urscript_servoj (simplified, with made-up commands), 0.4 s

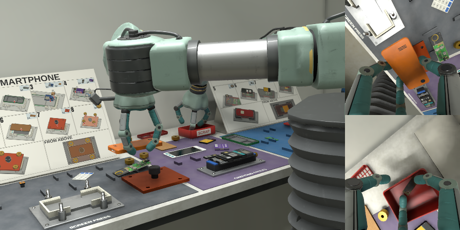R joints 88 35 -105 55 -123 74 7, 703 -390 27, 33 -21 -92, -94 -2 -33, 56, tips 0 -37 138, 30 19 139, -30 19 139. L joints 88 26 -83 84 -132 118 -9, 562 129 111, 0 0 -100, 89 -45 0, 55, tips 0 47 148, 23 -20 146, -21 -20 147. Torso joints 329. Base. Camera -11 897 379, 51 -83 -20, -86 -51 -5
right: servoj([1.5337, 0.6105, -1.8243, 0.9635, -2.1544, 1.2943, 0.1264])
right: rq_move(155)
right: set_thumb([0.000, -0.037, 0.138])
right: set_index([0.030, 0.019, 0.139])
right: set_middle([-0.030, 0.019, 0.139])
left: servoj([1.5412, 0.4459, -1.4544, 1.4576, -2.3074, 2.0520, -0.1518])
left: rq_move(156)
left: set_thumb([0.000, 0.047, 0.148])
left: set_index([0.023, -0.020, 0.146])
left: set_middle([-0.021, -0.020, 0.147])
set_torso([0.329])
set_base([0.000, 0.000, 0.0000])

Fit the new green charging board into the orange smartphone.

right: servoj([1.5897, 0.6240, -1.8334, 0.9932, -2.1500, 1.3465, 0.1040])
right: rq_move(152)
right: set_thumb([0.000, -0.036, 0.138])
right: set_index([0.032, 0.019, 0.139])
right: set_middle([-0.031, 0.019, 0.139])
left: rq_move(182)
left: set_thumb([0.000, 0.013, 0.139])
left: set_index([0.013, 0.003, 0.139])
left: set_middle([-0.012, 0.004, 0.139])
set_base([0.000, 0.000, 0.0002])
